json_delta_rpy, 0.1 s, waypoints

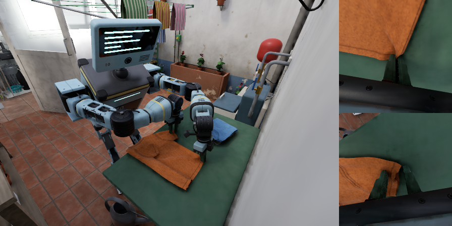R 415 158 799, 0 0 -100, 9 100 0, 32. L 675 110 804, 15 2 -99, -15 99 -1, 3. Base. Camera 917 -379 1409, -59 59 -55, 69 72 3

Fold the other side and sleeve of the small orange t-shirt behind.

{"right": {"position": {"x": 0.1, "y": -4.3, "z": 15.8}, "rotation": {"roll": 0.4, "pitch": -0.2, "yaw": 0.3}}, "left": {"position": {"x": 0.0, "y": 0.1, "z": -0.1}, "rotation": {"roll": 0.0, "pitch": -0.1, "yaw": 0.3}, "grip": 0.02}}
